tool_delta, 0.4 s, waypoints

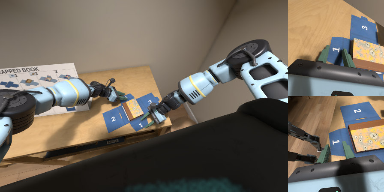R 5 554 224, -70 65 -31, -47 -10 88, 41. L -143 553 421, 65 70 29, 47 -8 -88, 41. Base. Camera 572, 0 79 61, 100 0 0

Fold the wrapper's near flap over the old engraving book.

R502498498499500500499 L502497498499500500499 B500500500
